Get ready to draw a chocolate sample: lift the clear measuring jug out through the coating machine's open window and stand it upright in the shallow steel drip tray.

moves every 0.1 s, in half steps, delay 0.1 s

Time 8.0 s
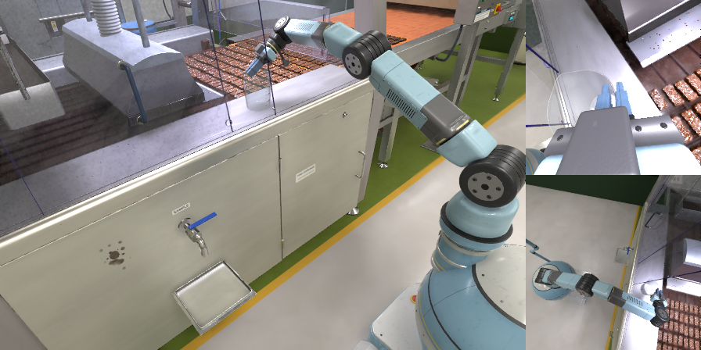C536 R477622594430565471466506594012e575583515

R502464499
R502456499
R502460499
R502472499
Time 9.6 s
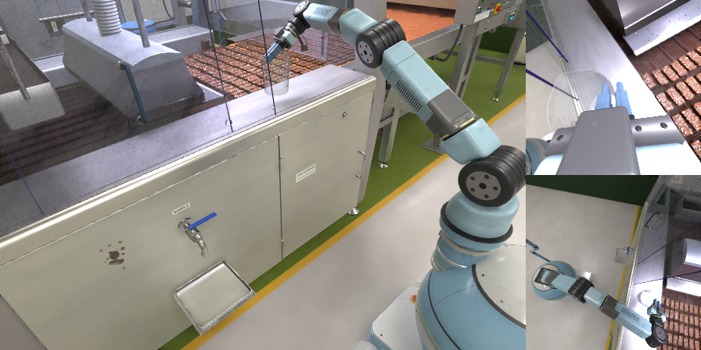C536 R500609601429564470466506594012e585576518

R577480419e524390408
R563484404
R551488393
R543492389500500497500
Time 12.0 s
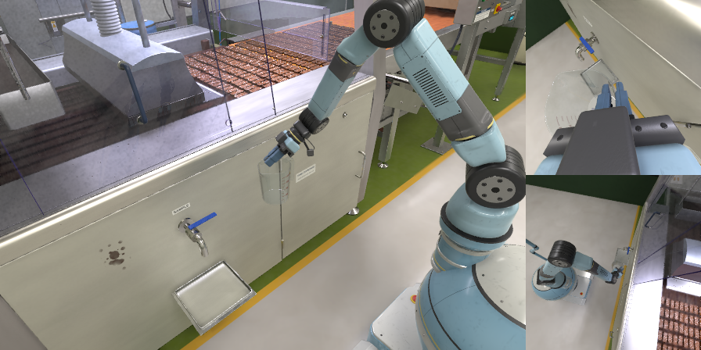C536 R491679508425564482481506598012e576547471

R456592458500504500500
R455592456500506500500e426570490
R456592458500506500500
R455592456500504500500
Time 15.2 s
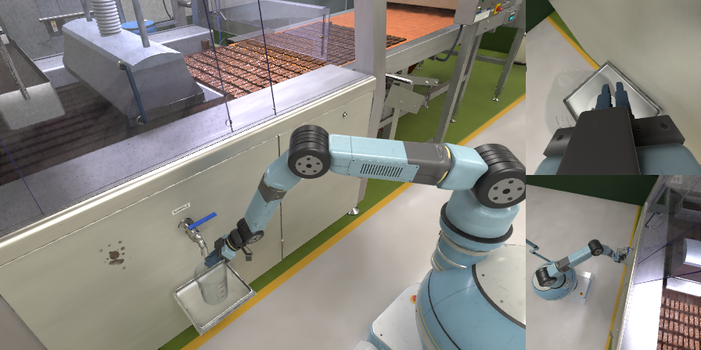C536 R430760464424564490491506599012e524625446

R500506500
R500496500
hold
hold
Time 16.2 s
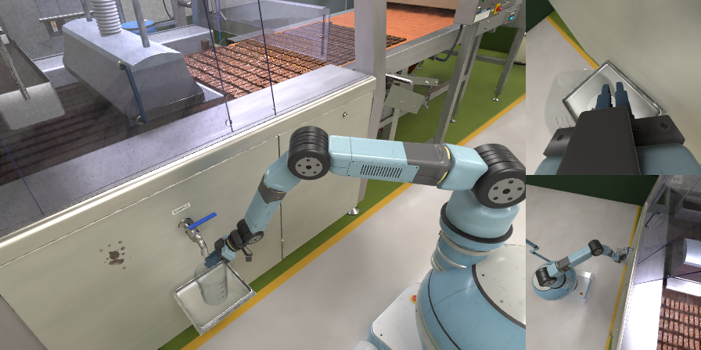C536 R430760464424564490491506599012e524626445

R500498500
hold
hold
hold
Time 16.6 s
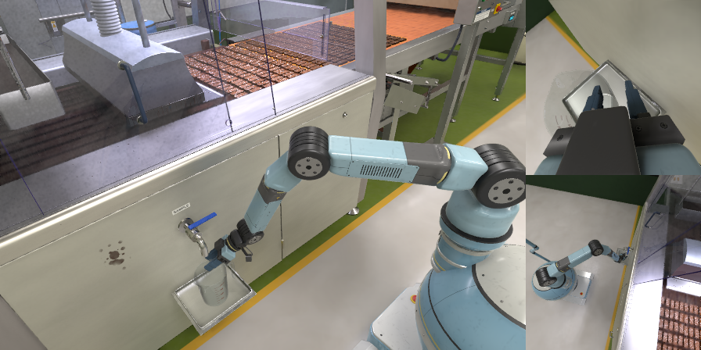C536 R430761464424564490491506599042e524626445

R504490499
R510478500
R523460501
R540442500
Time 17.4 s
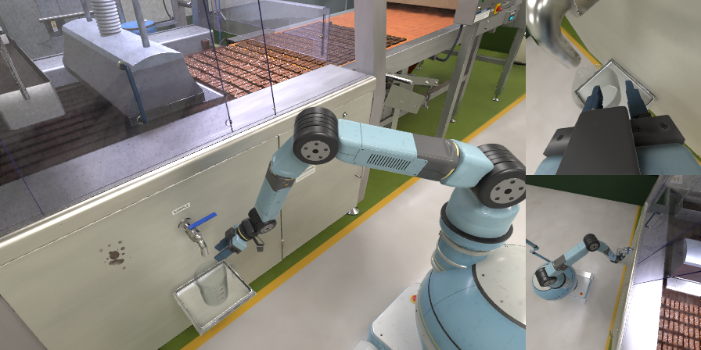C536 R444744462423564490491506599048e527609439

R544466490500500500540
R531480492500500500532
R516490495
R506494498
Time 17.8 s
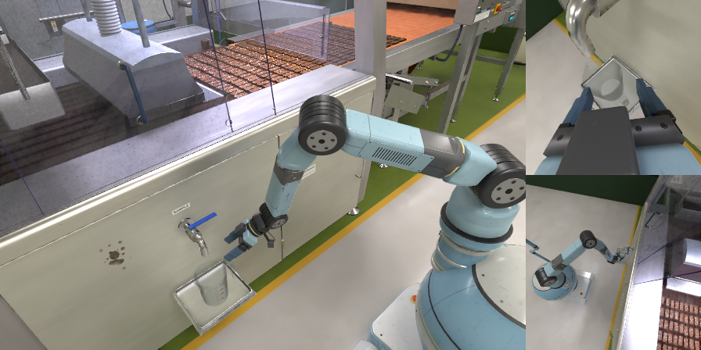C536 R453738461423563490492506599084e530599435

hold
hold
hold
hold
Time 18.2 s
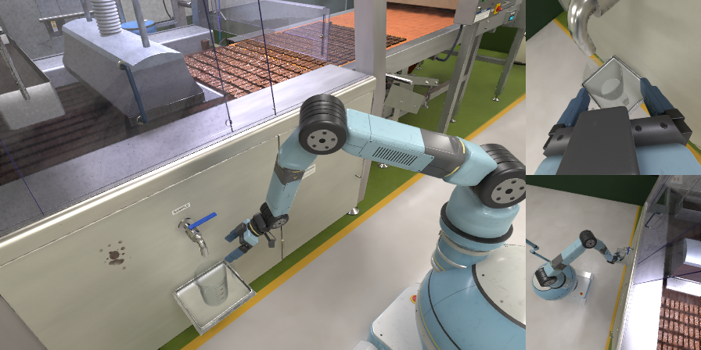C536 R453738460423563490492506599094e530599435

hold
R500498500
hold
R500498500
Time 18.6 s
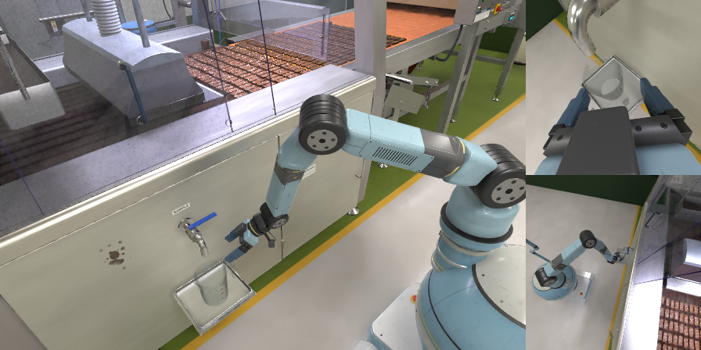C536 R453738461423563490492506599094e530599435

hold
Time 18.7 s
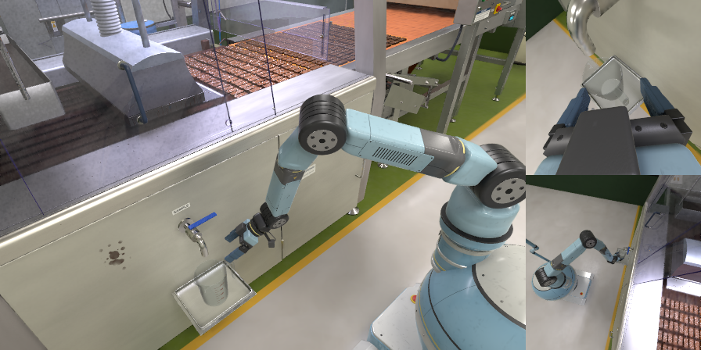C536 R453738461423563490492506599094e530599435

hold
hold
hold
hold
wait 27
done
